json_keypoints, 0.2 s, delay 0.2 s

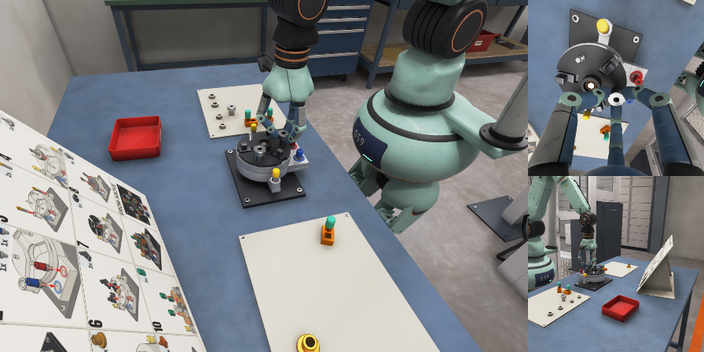R 360 68 107, 0 0 -100, -97 24 0, 19, tips 0 -17 146, 15 10 146, -15 9 146. Base. Camera 565 538 453, -25 -69 -68, -95 30 4
{"arm": {"points": [360.3, 67.9, 227.1, 379.2, 63.5, 107.1, 341.4, 72.9, 107.2], "thumb": [0.0, -17.0, 146.2], "index": [15.1, 9.6, 146.0], "middle": [-15.0, 9.0, 145.8]}, "base": [0.0, 0.0, 0.000]}

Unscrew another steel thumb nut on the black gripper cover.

{"arm": {"points": [360.3, 67.9, 227.5, 382.6, 61.3, 107.5, 338.1, 75.2, 107.5], "thumb": [0.0, -22.0, 146.6], "index": [18.9, 12.1, 146.4], "middle": [-19.0, 11.5, 146.3]}}
